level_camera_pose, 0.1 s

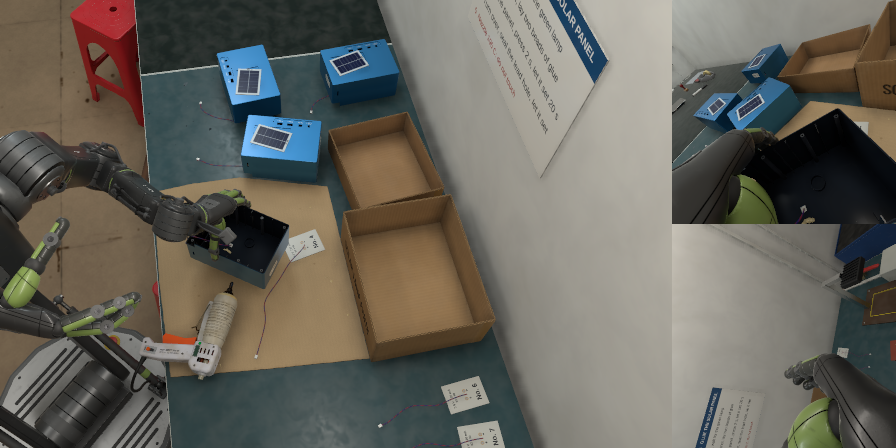R -253 677 324, 69 -10 72, 69 41 -60, 96, tips 15 -12 123, 21 106 124, 4 106 125, -13 107 122, -28 104 102. L -179 1217 671, 14 99 -2, -39 3 -92, 96, tips 15 24 117, 22 -118 117, 4 -118 119, -12 -118 115, -28 -108 99. Camera 2083, 4 87 49, 100 -4 0
R437669331569490572569541440096t500500500i500500500m500500500r500500500l500500500 L455804418514599498461503408096t500500500i500500500m500500500r500500500l500500500

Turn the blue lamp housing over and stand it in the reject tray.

L458801415512599501458507409096t497480506i500518507m501512503r501506502l500501501
